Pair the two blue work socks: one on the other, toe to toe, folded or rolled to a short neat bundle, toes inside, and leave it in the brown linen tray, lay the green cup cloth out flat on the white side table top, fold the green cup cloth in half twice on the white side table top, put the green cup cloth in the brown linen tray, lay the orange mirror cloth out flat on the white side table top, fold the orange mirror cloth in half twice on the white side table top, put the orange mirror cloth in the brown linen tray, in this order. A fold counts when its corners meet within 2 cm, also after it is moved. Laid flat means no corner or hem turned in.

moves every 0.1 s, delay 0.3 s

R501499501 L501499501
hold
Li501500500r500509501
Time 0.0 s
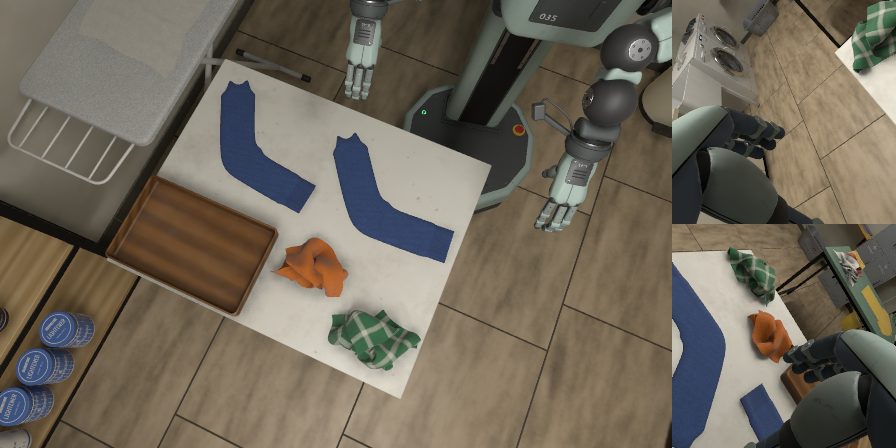C575 R515695378500600499479499402081t513490603i518589604m503590605r489590602e572615424 L594696315500600499520501598081t513510603i518411604m503411605r489410602e656633373

Lm501500500r500536496
Li502500500m502500500r502554473
Lr502543457
Lr502520462
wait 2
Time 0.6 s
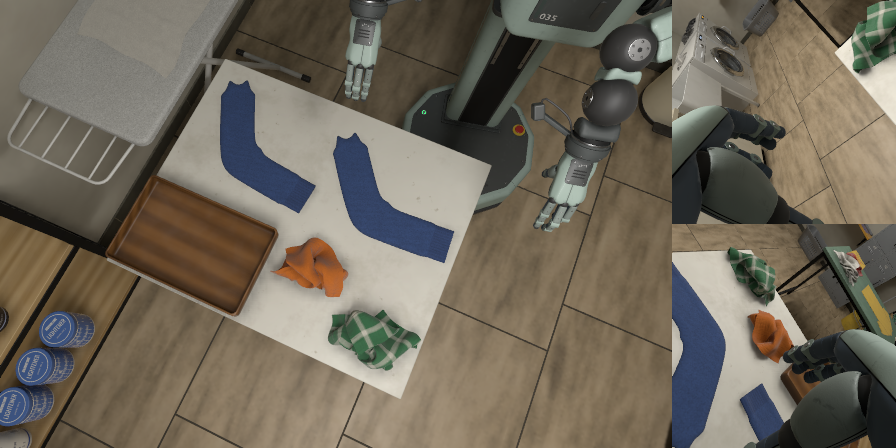C575 R515695378500600499479499402081t513490603i518589604m503590605r489590602e572615424 L594696315500600499520501598081t513510603i519411604m505411605r490458587e656633373

Lr500499496
hold
Ri501500500r500491501
Rm501500500r500464495
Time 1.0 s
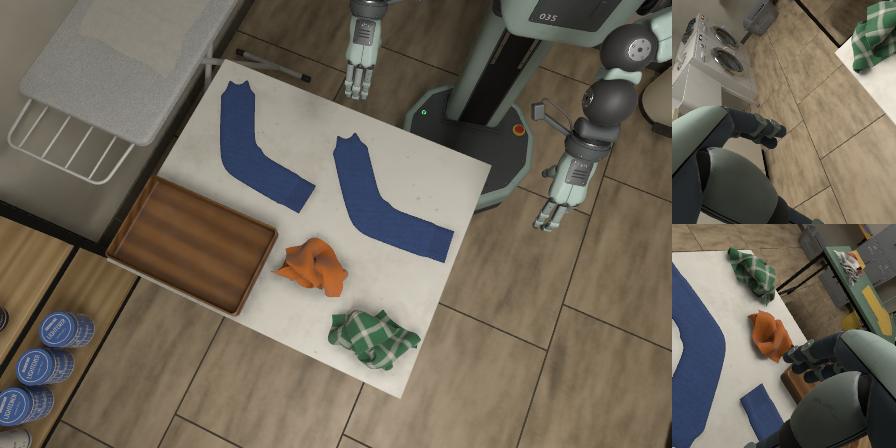C575 R515695378500600499479499402081t513490603i518589604m503590605r489590602e572615424 L594696315500600499520501598081t513511603i520411604m505411605r491467558e656633373

Ri502500500m502500500r502447473
Rr502457456
Rr502481464
Rr501496481
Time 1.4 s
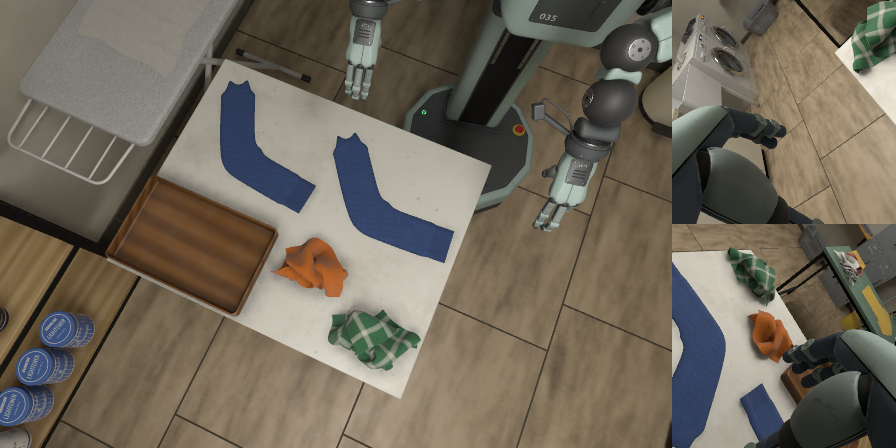C575 R515695378500600499479499402081t513490603i519589604m504590605r489565601e572615424 L594696315500600499520501598081t513511603i520411604m505411605r491466556e656633373

hold
Rr500500495
B500498499
B500492497
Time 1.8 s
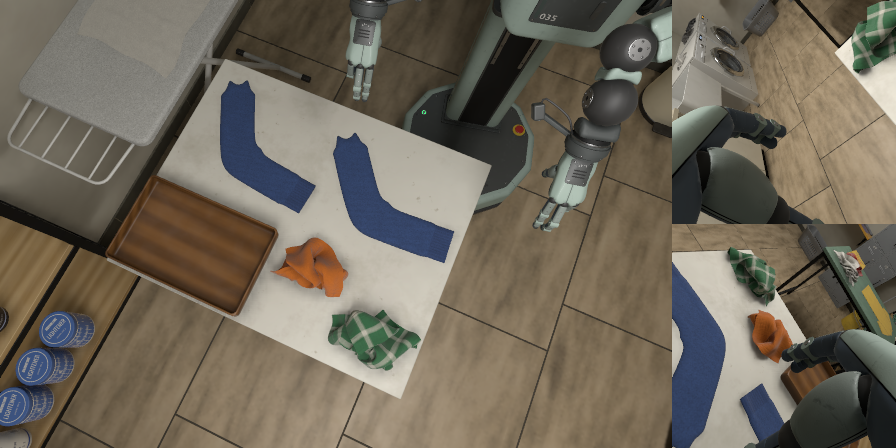C575 R515695378500600499479499402081t513489603i520589604m505590605r492533559e572615424 L594696315500600499520501598081t513511603i520411604m505411605r491466556e656633373

B501483495
B502474493
B502466490
B502459487
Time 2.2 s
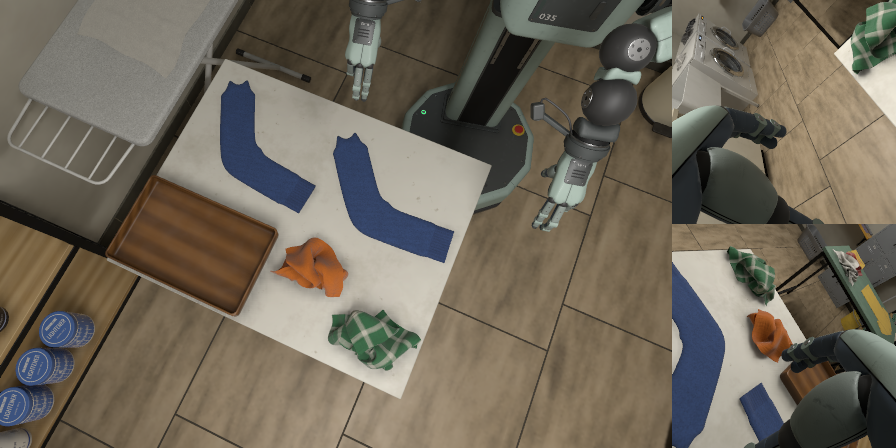C575 R514694379500600499479499402081t513489603i520589604m505590605r491534555e569615425 L592696315500600500521501598081t513511603i520411604m505411605r491466556e652633373

B502453485
L500499502 B502447484
B502443482
B502439481
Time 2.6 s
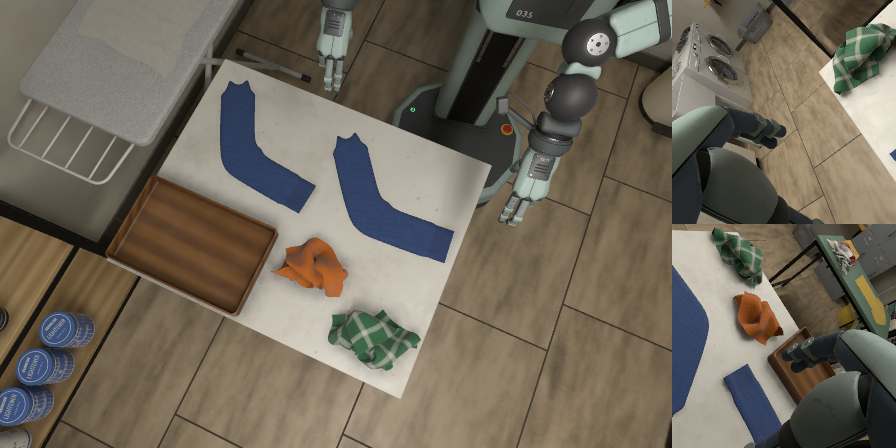C575 R496695384500600499476499403081t513489603i520589604m505590605r491533555e552615430 L573696318500600500524500597081t513511603i520411604m505411605r491466556e634633375

B502437480
B503436480
B503436480
B503437481
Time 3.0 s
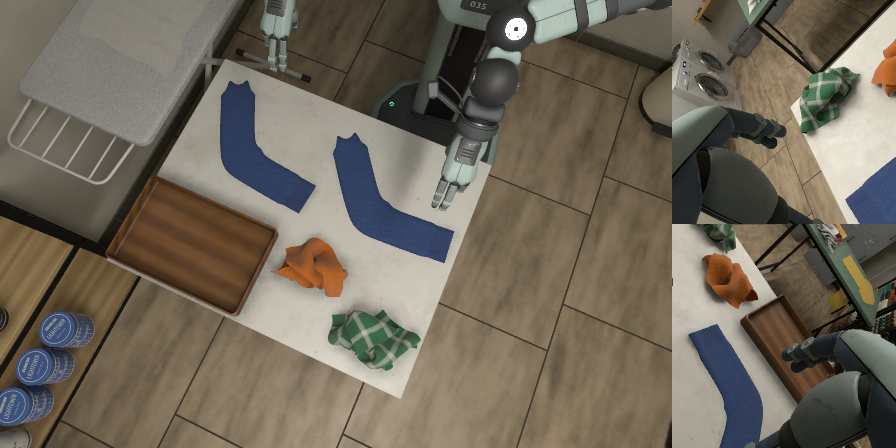C575 R469695396500600499471499404081t513489603i520589604m505590605r491533555e526615439 L542696326500600499529501596081t513511603i520411604m505411605r491466556e605633379

B502440482
B502443482
B502447483
B502452485
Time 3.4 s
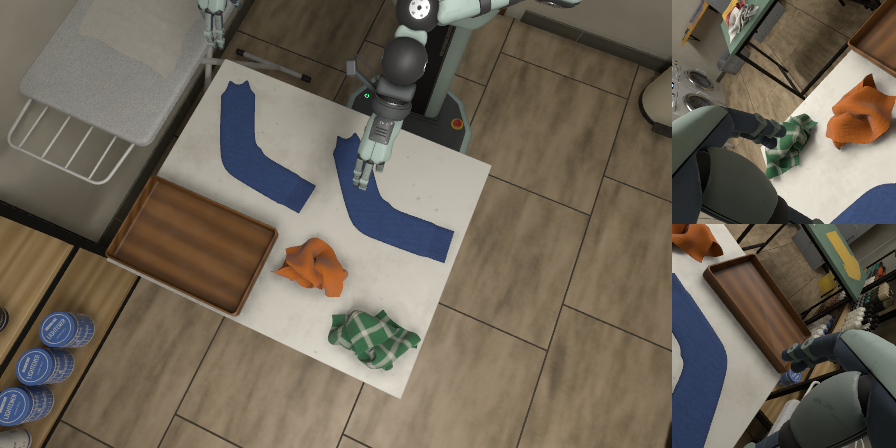C575 R439695410500600499465499406081t513489603i520589604m505590605r491533555e499615449 L508696336500600499534501594081t513511603i520411604m505411605r491466556e575633385

B502458487
B502466489
B502474492
B501482494
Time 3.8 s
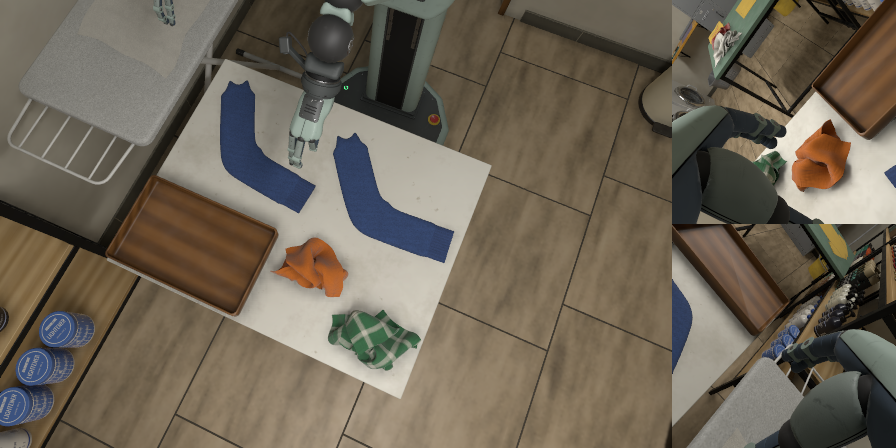C575 R416695423500600499461499408081t513489603i520589604m505590605r491533555e480615459 L481696346500600499539501592081t513511603i520411604m505411605r491466556e552633391

B500490497
hold
hold
hold
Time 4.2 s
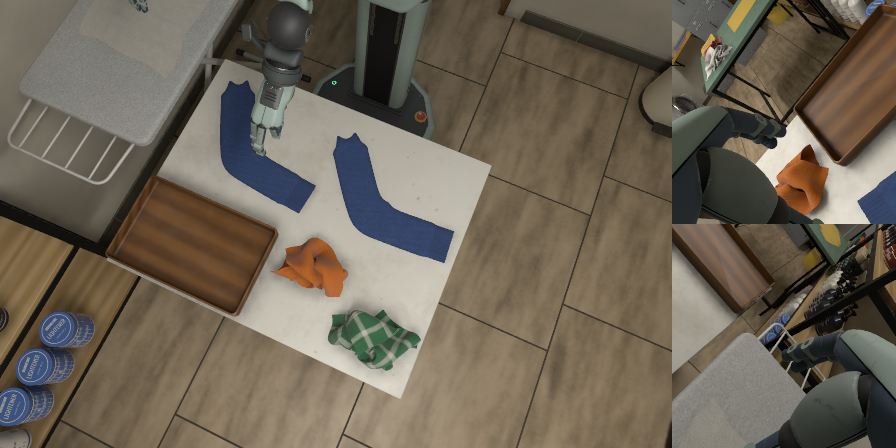C575 R406695429500600499459499409081t513489603i520589604m505590605r491533555e472615463 L469696350500600499541501591081t513511603i520411604m505411605r491466556e543633394

hold
hold
hold
hold
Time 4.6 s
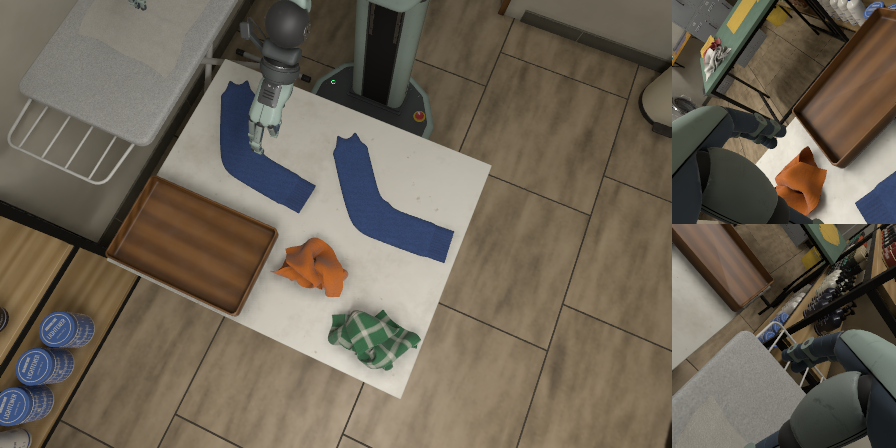C575 R406695429500600499459499409081t513489603i520589604m505590605r491533555e471615463 L470696350500600499541501591081t513511603i520411604m505411605r491466556e542633394

hold
hold
hold
Rt500502501i500496501m500498500 L511505496500505500500t500498501i500504501m500502500
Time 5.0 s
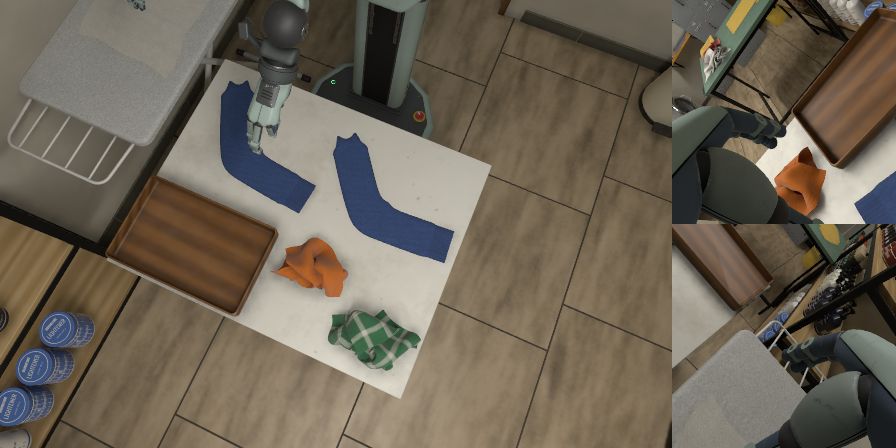C575 R405695430500600499459499409081t513489603i520589604m505590605r491533555e471615463 L469696351500600499541501591081t513511603i520411604m505411605r491466556e542633394

Rt500505501i500492501m500495500 L521511492500510500500t500495501i500508501m500505500
Rt500508501i500490501m500492500 L532516487500514500500t500492501i500510501m500508500
Rt500510501i500490500m500490500 L539519484500517501500t500490501i500510500m500510500
Rt500510500i500490500m500489500 L541521483501519501500t500490500i500510500m500511500
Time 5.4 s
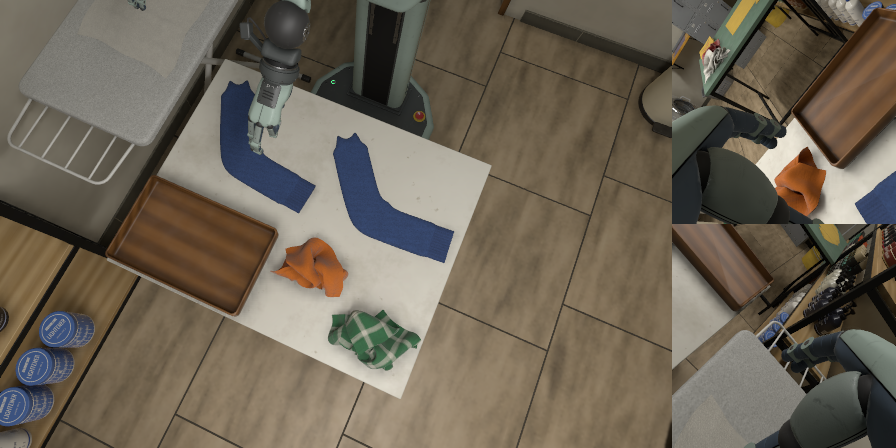C575 R405695430500600499459499409081t513491604i520586605m505589605r491533555e471615463 L471698350500600499545501589081t513509604i520414605m505412605r491466556e548633391

Rt500511500i500489500m500489500 L540521484501519500500t500489500i500511500m500511500
Rt500511500i500489500m500489500 L539521484500519500500t500489500i500511500m500511500
Rt500511500i500490500m500489500 L538520484500519500500t500489500i500510500m500511500
Rt500510500i500496500m500493500 L539521484500519500500t500490500i500504500m500507500
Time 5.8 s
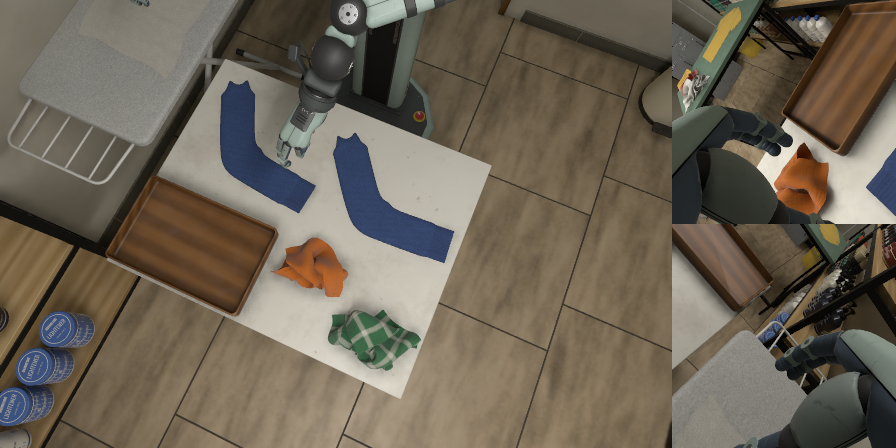C575 R406695429500600499459499409059t513503605i520573606m505576605r491533555e471615463 L487706343500600500566500576059t513497605i520427606m505424605r491466556e568636382

Rt500503500i500497500m500495500 L539520484500519500500t500497500i500503500m500505500e537523489
Rt500503500m500496500 L539521484500519500500t500497500m500504500
Ri500497500m500498500 L539521483500519500500i500503500m500502500
Rt500507499i500495499m500496499r500500499 L538520483500519500500t500493499i500505499m500504499r500500498
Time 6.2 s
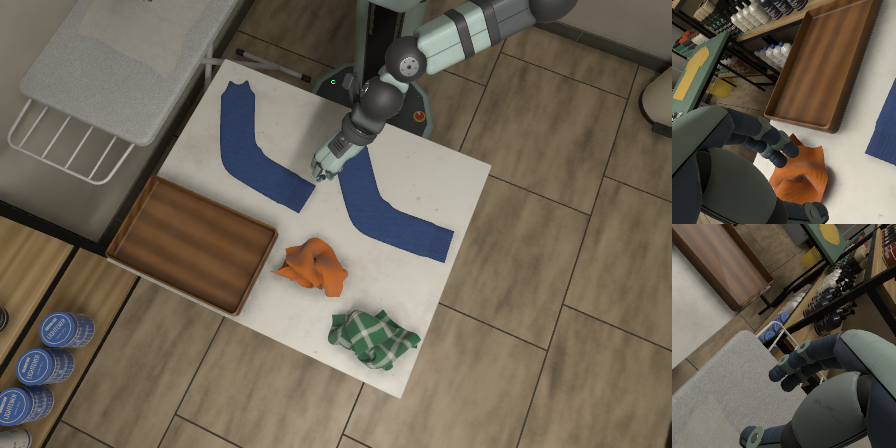C575 R406695429500600499459499409036t513515605i520563606m505565605r491533555e471615463 L503715335500600500584500555036t513485605i520437606m505436605r491466556e585644376

Rt500502500i500500499m500499500r500501500 L539520483500519500500t500498500i500500499m500501500r500501500
Ri500501500 L538520484500518500500i500499500
Rr500500501 L538521484500518500500r500500501
Rt500499500 L539521484500519500500
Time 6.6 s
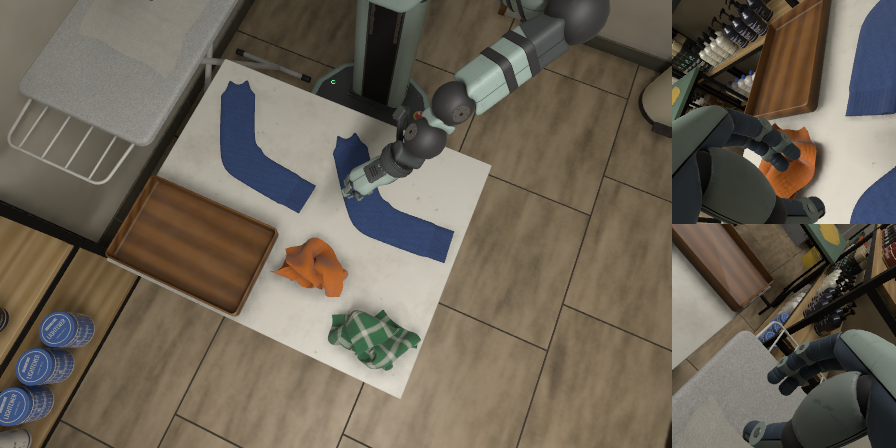C575 R406695429500600499459499409028t513519604i520559605m505560605r491534555e471615463 L519724328500600500595500530028t513481604i520441605m505440605r491466555e595652375

L539521483499519500500
L538520483499519500500
L538521484500519500500
L537520484500519500500
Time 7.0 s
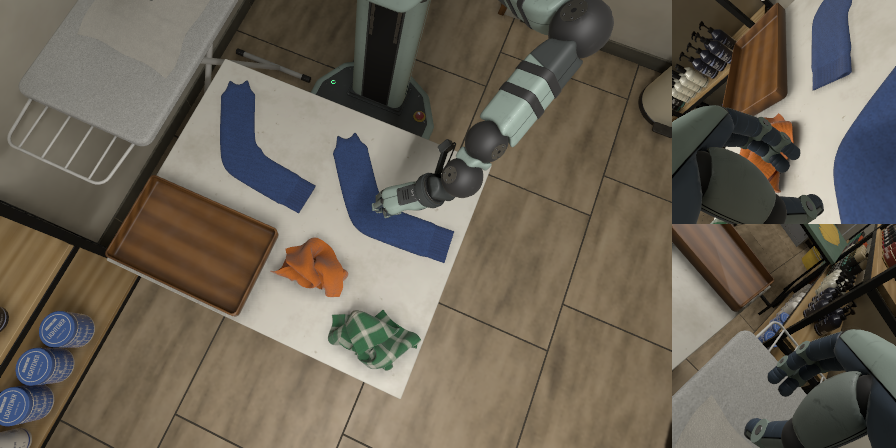C575 R406695429500600499459499409030t513518605i520561605m505561605r491534556e471615463 L535733321500600501600500503030t513482605i520439605m505439605r491466556e597658372

L535519485500518500500
L528516489500514500500
L521511493500510500500
L511505497
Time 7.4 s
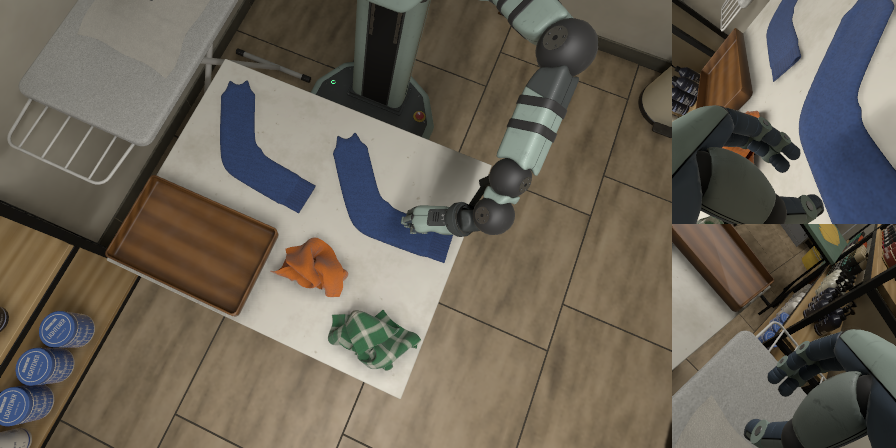C575 R406695429500600499459499409031t513518605i520561605m505561605r491534556e471615463 L551742313500600500597500476030t513482605i520439605m505439605r491466556e593668367

hold
hold
L499499502500500500500
hold
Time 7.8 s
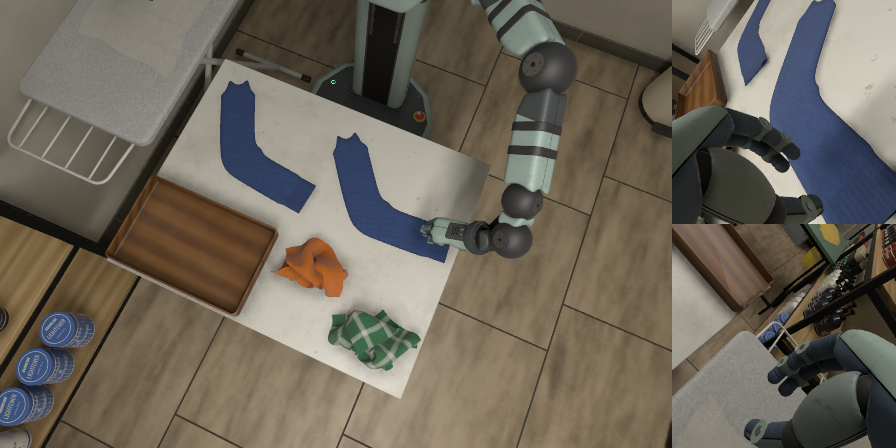C575 R406695429500600499459499409031t513518605i520561605m505561605r491534556e471615463 L559747310500600500593501464030t513482605i520439605m505439605r491466556e591673365

L500499501
hold
R500500502
R500500503
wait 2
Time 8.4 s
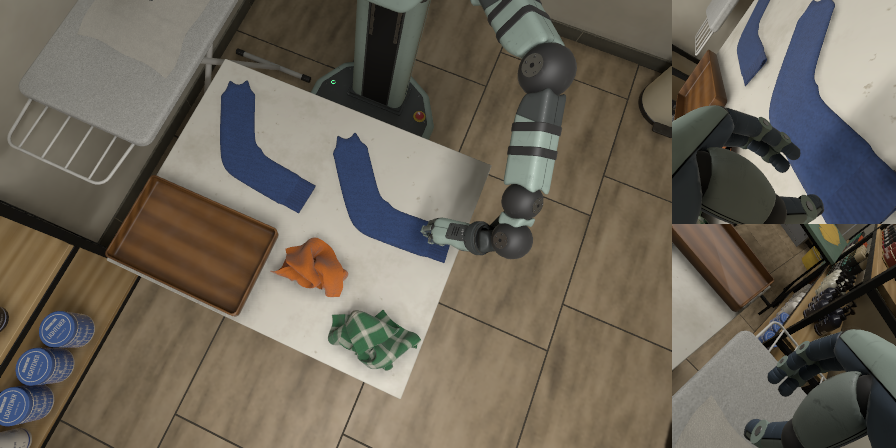C575 R406695429500600499459499409031t513518605i520561605m505561605r491534556e471615463 L559747310499600500593501464030t513482605i520439605m505439605r491466556e591673365

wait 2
R500501500501500500500
R500505497502499500500
R500509493503499500500e496502494
R501513490504498500500e494503493
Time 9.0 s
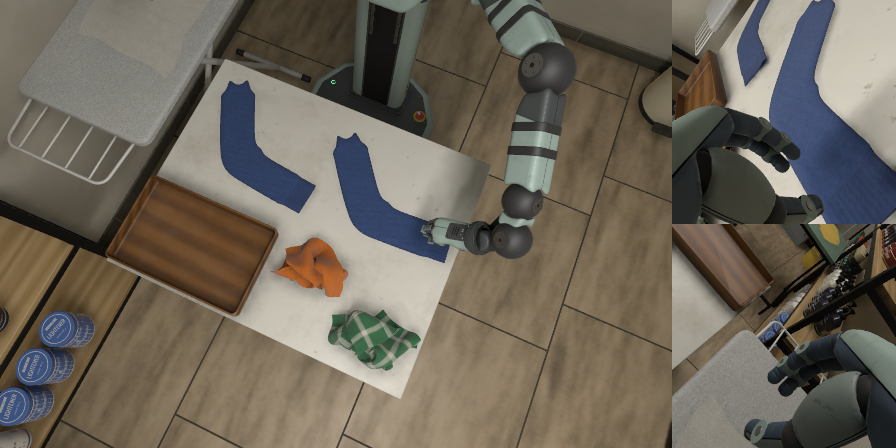C575 R406695430500600499459499409031t513518605i520561605m505561605r491534556e471615462 L559747310500600500593501464030t513482605i520439605m505439605r491466556e591673365

R502517487505497500500e494504489
R503521484506497501500e493505486
R505525481507496501500e492505484
R508528479508495501500e492507482
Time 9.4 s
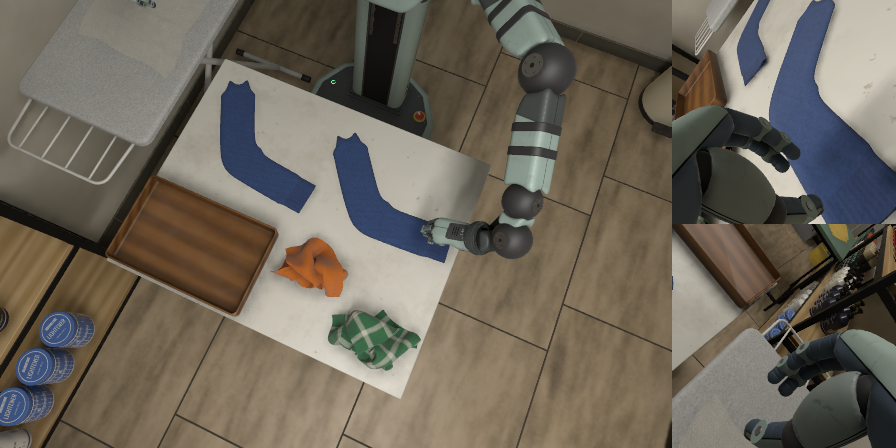C575 R406699426500600505461504408031t513518605i520561605m505561605r491534556e469616459 L559747310500600500593501464030t513482605i520439605m505439605r491466556e591673365

R511531478508495501500e491509480
R514534475508494502500e491510479
R517536474508493502500e490511478
R522539473508491502500e490513476
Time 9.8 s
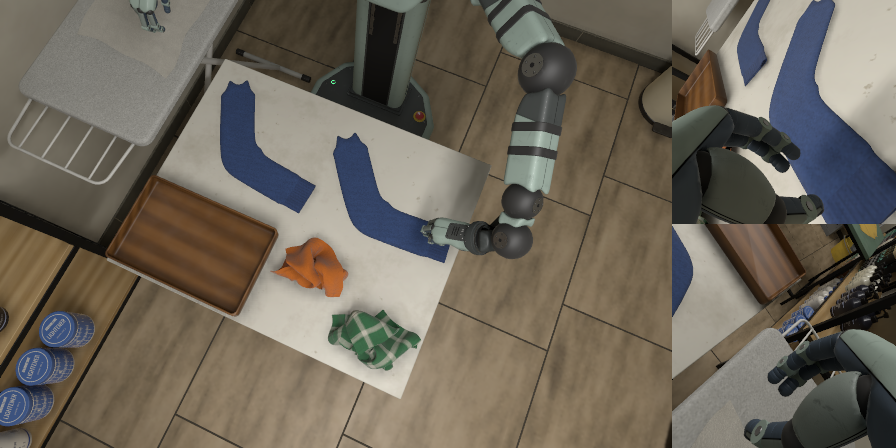C575 R409710418498599516466514407031t513518605i520561605m505561605r491534556e466618452 L559747310500600500593501464030t513482605i520439605m505439605r491466556e591673365

R527539473507491502500e491515476
R532539473505490502500e491516477
R538539474504489502500e491517477
R542537475503489502500e491518477
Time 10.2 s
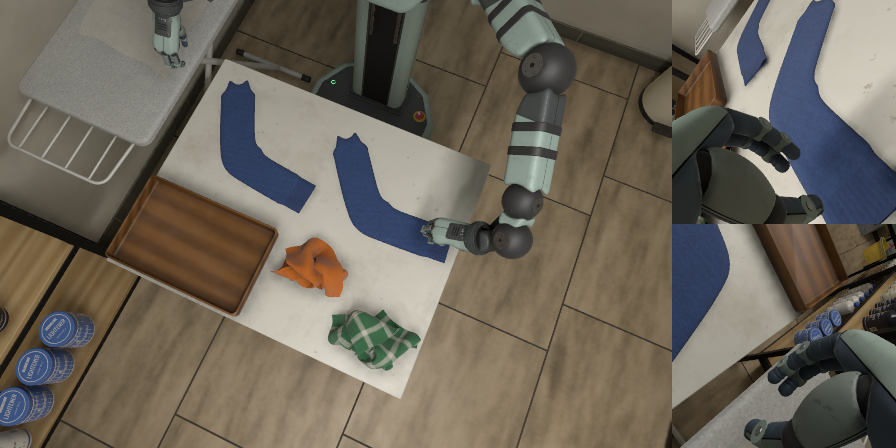C575 R417726406493596527476525406031t513518605i520561605m505561605r491534556e462623443 L559747310500600500593501464030t513482605i520439605m505439605r491466556e591673366

R547535475501489501500e492519477
R552531476500489500500e492520478
R555527478499489499500e493520480
R558522480497490498500e493521481
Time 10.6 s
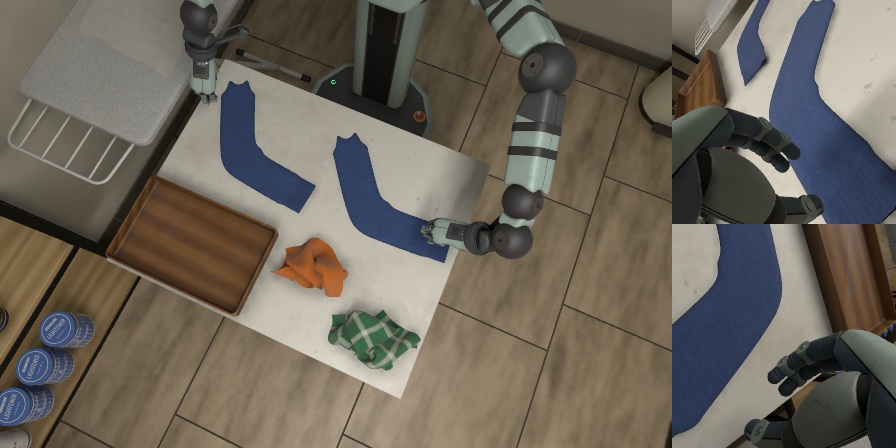C575 R433742395486594531490530405031t513518605i520561605m505561605r491534556e459631434 L559747310500600500593501464030t513482605i520439605m505439605r491466556e591673366

R559516483496491498500e493521483
R560510484495491497500e494520484
R557505485494493496500e494520486
R556500487493494495500e494520487
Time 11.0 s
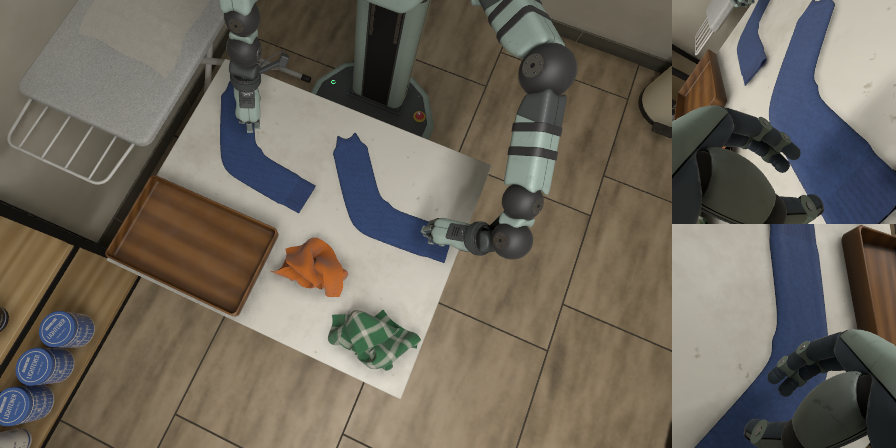C575 R456753385483595527505528404031t513518605i520561605m505561605r491534556e456639426 L559747310499600500593501464030t513482605i520439605m505439605r491466556e591673366

R551495489493495495500e493518489
R547491490493496495500e494518489
R542489492493498494500e494518491
R537486493494499494500e495516492
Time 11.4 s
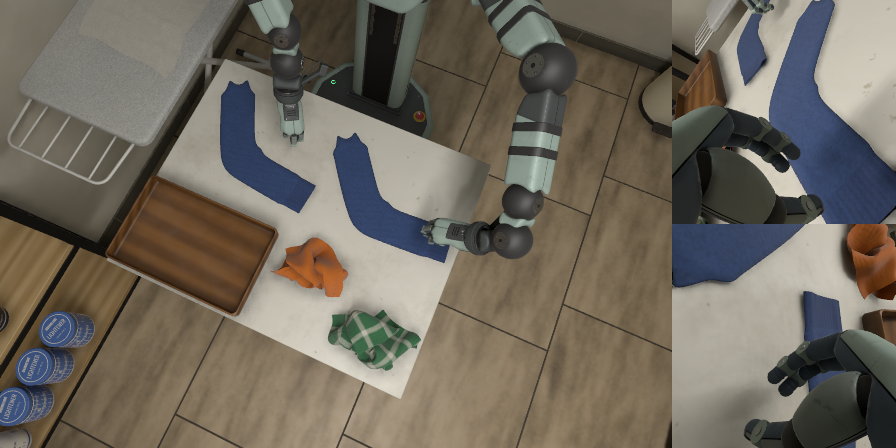C575 R480755378486597517516520403031t513518605i520561605m505561605r491534556e454646421 L559747310499600500593501464030t513482605i520439605m505439605r491466556e591673366

R532485493494499495500e495515493
R526484494495499496500e496513494
R521486496496500496500e495511496
R516487496496501496500e497509497
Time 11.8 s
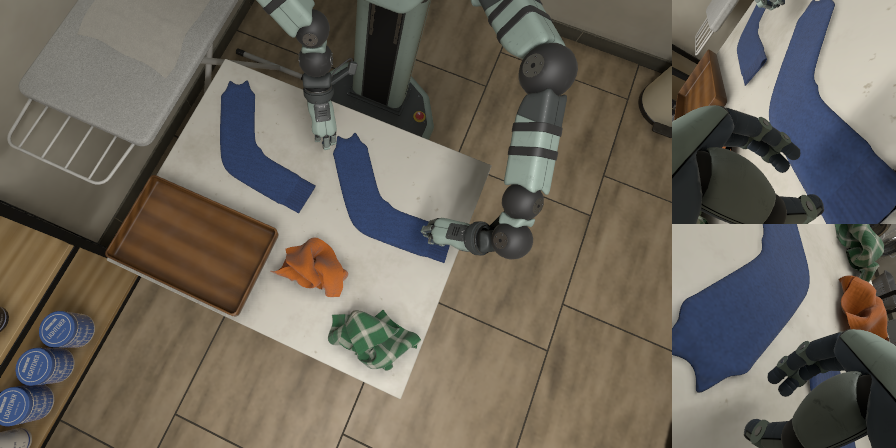C575 R498750374493599508520509402031t513518605i520561605m505561605r491534556e452652418 L559747310500600500593501464030t513482605i520439605m505439605r491466556e591673366

R512489498497501497500e497508497
R509491499497500498500e498506498
R505495500e499504498
R502498501
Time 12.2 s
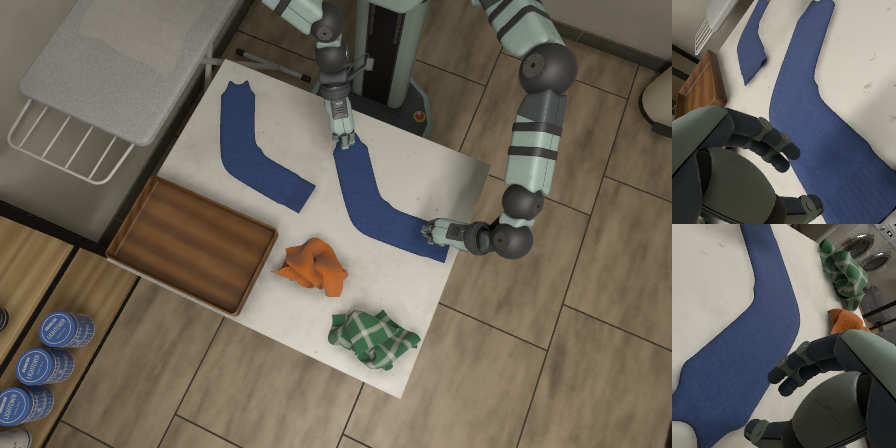C575 R506745371498600502520502402031t513518605i520561605m505561605r491534556e451656417 L559747310499600500593501464030t513482605i520439605m505439605r491466556e591673366

R501499501500500499500
hold
hold
R499512503 L500509503
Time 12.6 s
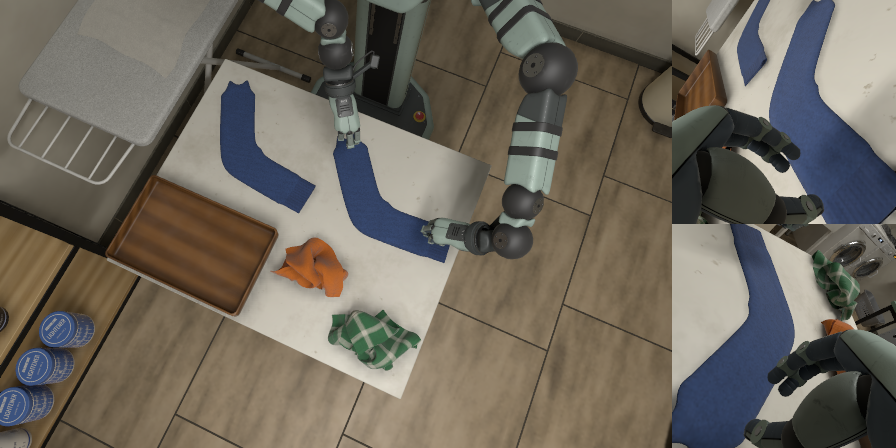C575 R509743370499600500520500402031t513518605i520561605m505561605r491534556e451657416 L559747310499600500593501464030t513482605i520439605m505439605r491466556e591673366

R499524504 L500520504499500499500
R500533504 L501528504
R500534504 L501528503
R499528504 L501523503
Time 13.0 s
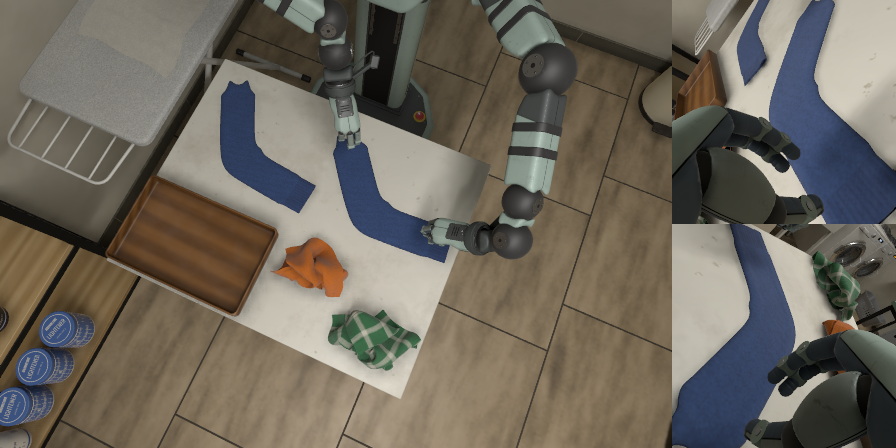C575 R509746371500600500520500402031t513518605i520561605m505561605r491534556e451660415 L559749310500600500593500464030t513482605i520439605m505439605r491466556e591675365

R499519503 L500516503
R499514502 L500512503
R500512502 L500511503
R500507501 L500507502
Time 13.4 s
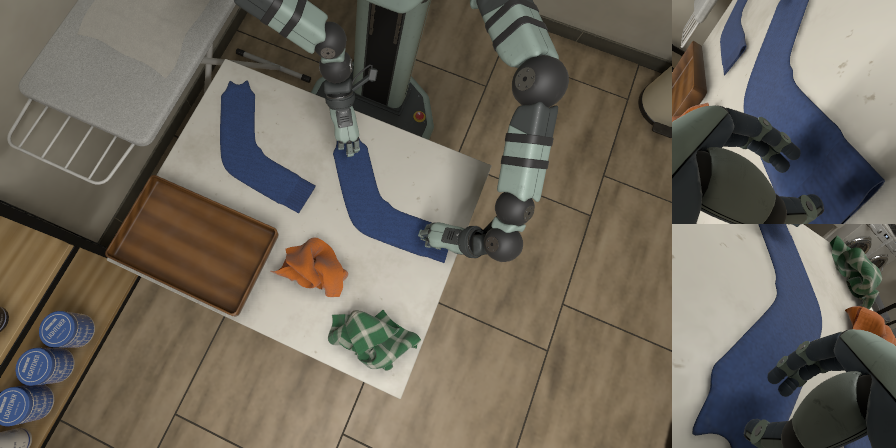C575 R508759371500600500520500402031t513518605i520561605m505561605r491534556e452668412 L559760310500600500593500464030t513482605i520439605m505439605r491466556e590681364

R500502501500499501500 Lm500499500
Li500499500
R500500500500500500500
hold
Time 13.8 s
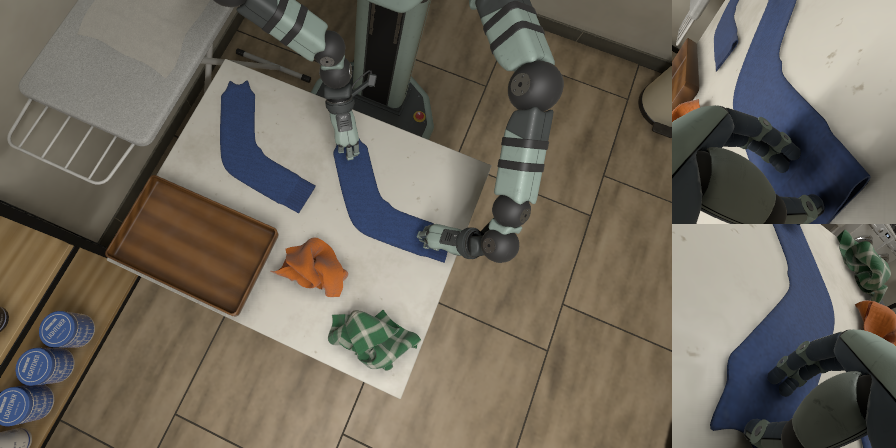C575 R509763372500600500520500402031t513518605i520561605m505561605r491534556e453670411 L559763311500600499593499464030t513482605i520439605m505440605r491466556e589683364

R499501501i500501500m500501500
Lt499501500
hold
Lm500499501
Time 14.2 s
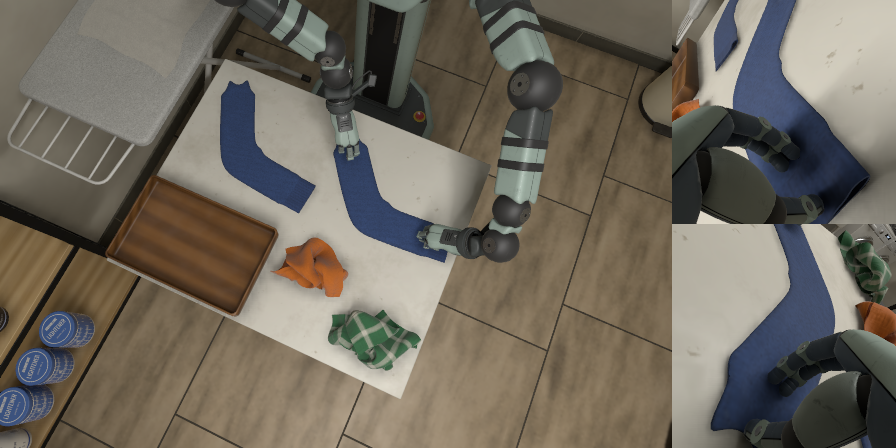C575 R509763372500600500520500402030t513518605i520560605m505561605r491534556e453670411 L560763311500600499593499464030t513482605i520439605m505439605r491466556e589683364

hold
Rm501501500
hold
R500501500t500503500i500498500m500497500 L499503502t500497500i500502500m500503500
Rt500505500i500496500m500496500 L499502502t500495500i500504500m500505500
R500501499t500505500i500496500m500496500 L498501502i500504500
Rt500505500i500495500m500496500e497505500 Lt500495500i500504500m500505500
R500501500t500504500i500495500m500496500 L498502503t500495500i500504500m500505500
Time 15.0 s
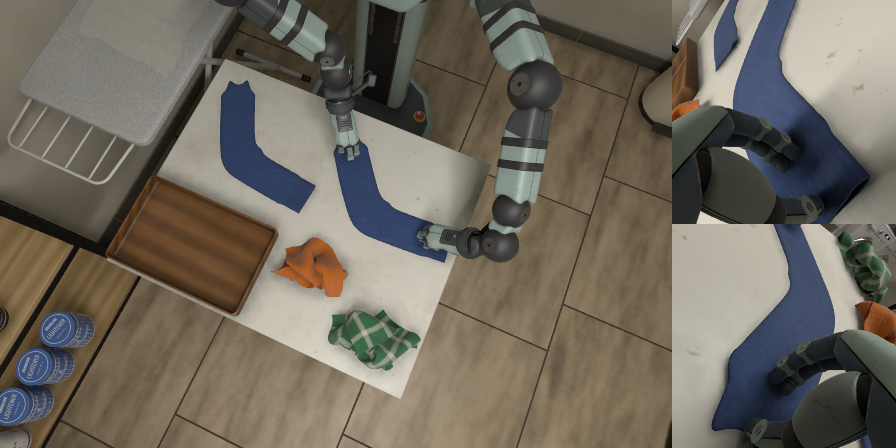C575 R509763372500600500520500402027t513520605i520559605m506559605r491534556e453671411 L559763311500600499593499464028t513481605i520441605m505442605r491466556e589683364

Rt500504500i500495500m500496500 Lt500495500i500504500m500505500
R499502500t500504500i500495500m500496500 L499502503t500495500i500504500m500505500
Rt500504500i500495500m500496500 L499502503t500494500i500504500m500505500
R499501500t500505500i500495500m500496500 L498502503t500494500i500504500m500505500
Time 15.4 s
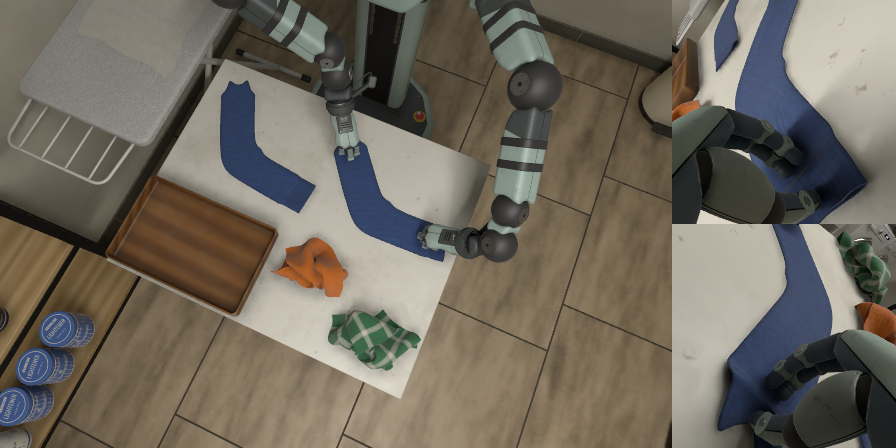C575 R509763371500600500520500402017t513525605i520554605m506554605r491534556e452672411 L559763311500600499593499464018t513477605i520446605m505447605r491466556e589683364

Rt500505500i500495500m500496500 Lt500494499i500504500m500505500
R500502500t500505500i500494500m500495500 L498502503t500493499i500504500m500505500
R500502500t500505500i500494500m500495500 L498502503t500494500i500505500m500505500
Rt500505500i500494500m500495500 Lt500495500i500505500m500505500
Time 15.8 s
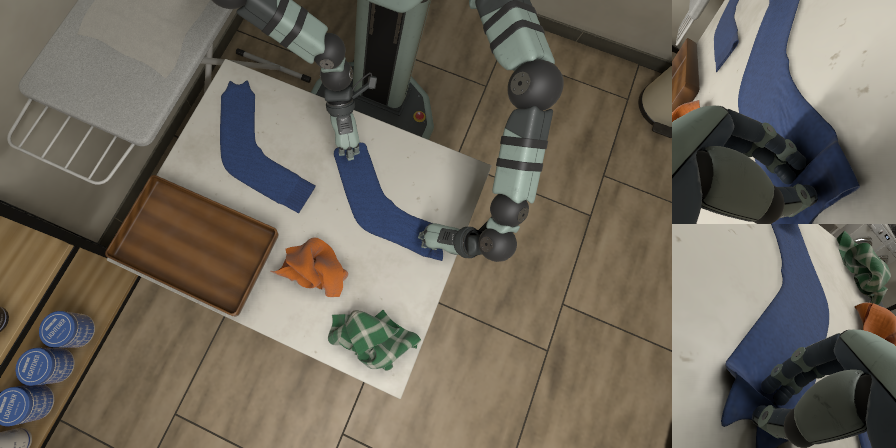C575 R509763370500600500520500402007t513530605i520549606m506550605r491534556e452672411 L558763311500600499593499464008t512472605i520451605m505453605r491466556e589683364

Rt499506500i500494499m500495500 Lt500494500i500505500m500506500
Rt499508499i499493498m499494500 Lt500498499i500505499m500506499
Rt500507499m499494499 Li500506499m500502499
Rt500509497m499495498 Lt501491498i499502499m499504498
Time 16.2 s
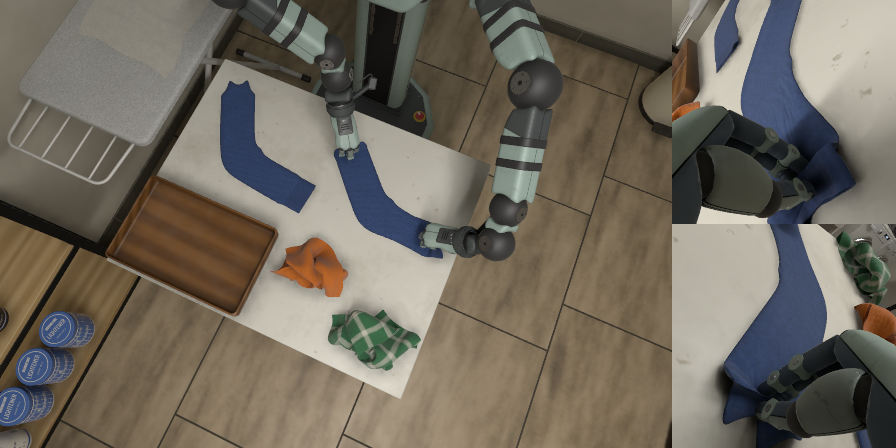C575 R509763370500600499520499402000t513533606i521544606m506546606r491534556e452672411 L558763311500600499593499464001t512470606i520456606m506457606r491466556e589682364

Rt501517495i497493497m499493496r500500498 Lt501485496i498504499m499506497r500500498
Rt502522492i496491496m499491495 Lt502480494i497506498m499508496
Rt502523492i496490496m499490495r500500497 Lt502479493i498507497m499509495r500500497
R498501501 L499501502i498508497
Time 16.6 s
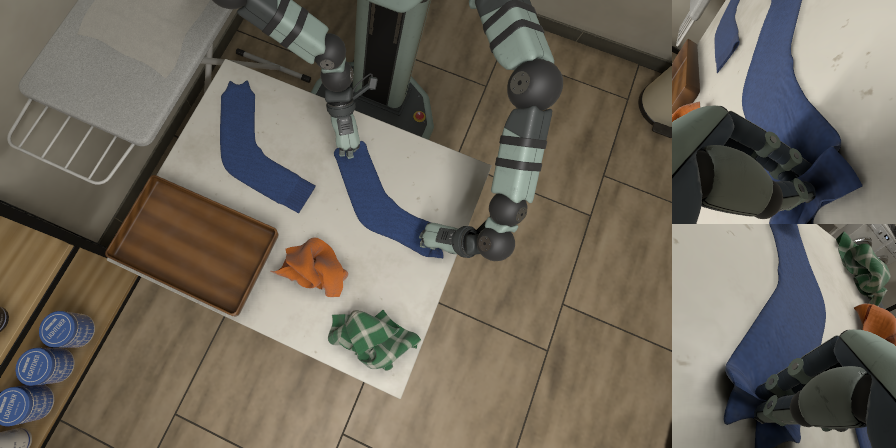C575 R509763370500600500520500402000t512533606i521541605m505544606r491534555e453672411 L558763311500600499593499464000t512470606i520457606m506458606r491466555e589682364

R499493498r500500498 L497493503m498510495r500500498
R500482495r500500498 L495483504r500500498
R500472493r500500498 L493472504t501479493r500500498
R501467493r500500498 L491466505r500500498
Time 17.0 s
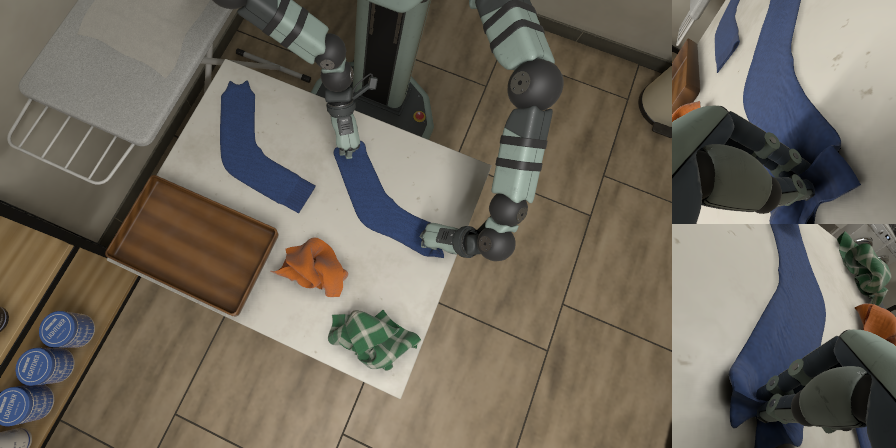C575 R509762369500600500521500402000t511534606i520541605m503543606r491534552e453671411 L557762311500600500593499464000t513469606i520457606m507457606r491466552e589682364

R500462490r500500498 L489460505i498508497m497511495r500500498
R500457486r500501498 L487456504t501478492r500499498
R498454485r500501498 L486454503i497509496r500499498
R496455487r500501498e496480511 L484455503r500499498
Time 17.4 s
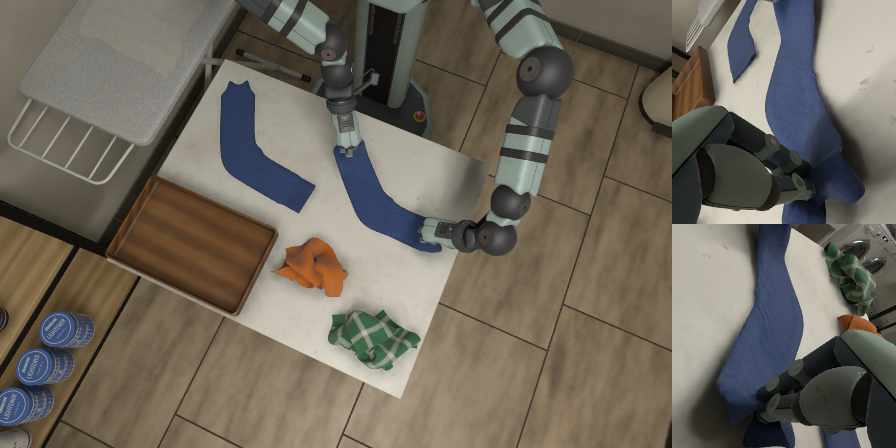C575 R509749365500600500521500402000t510534606i520541605m503543606r491534550e453662413 L554750313500600499593500464000t513469606i520458606m507457607r491466550e590671366

R487461493500501500500 L476461506500501500500
R477469500r500501499 L467468510r500499499
R467481508500502500500 L459480514499502500500
R461491514500502500500 L455490516498502501500
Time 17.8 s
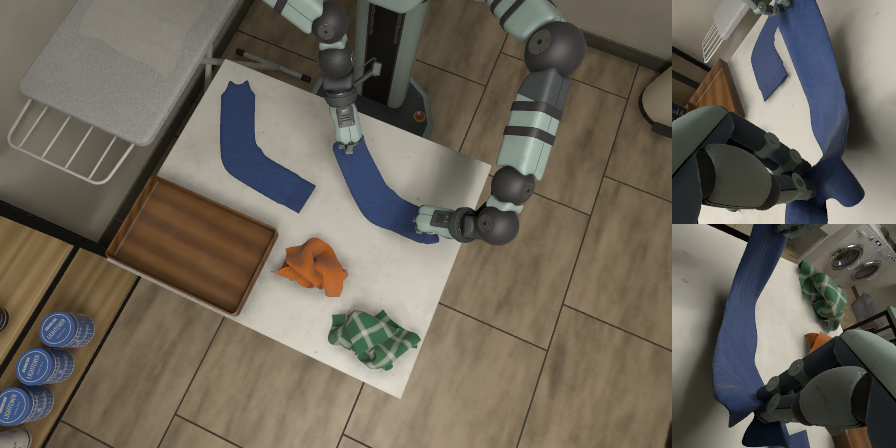C575 R507731360500600500520500402000t510534606i520541605m503543606r491535548e451652419 L547732313500600499593500464000t513469606i520458606m507457607r491465548e588661369

R458497518500503500500 L454497517498503501500e485500497
R458499519500503500500 L455499517499503501500
R458500520500503500500e465505525 L454500517499503501500
R458500520500502500500e465507528 L454499517498502502500
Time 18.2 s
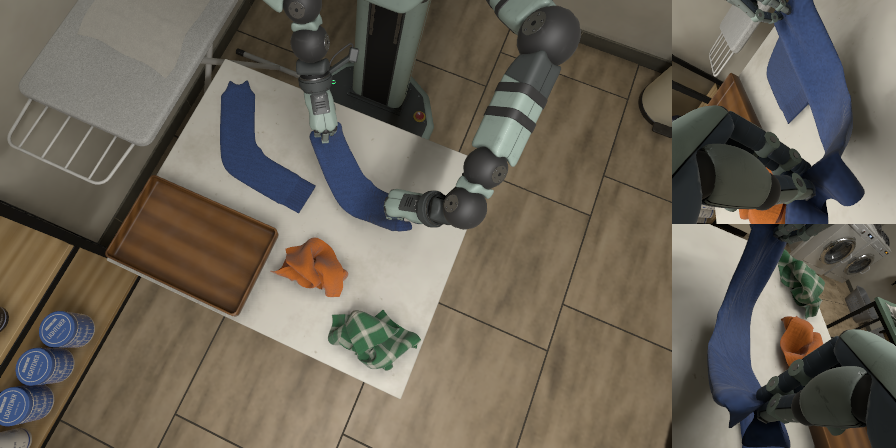C575 R492726365500600500517500401000t510534606i520541605m503543606r491536547e439649427 L528726319499600497592500461000t513469606i520458606m507457607r491464547e583656369

R458500520500502500500e467507530 L454499517498502502500
R458499520500503500500e471507531 L454499517498503501500
R458500520e472509533 L453500517499503501500
R458500519500502500500e475511534 L454500516499502502500
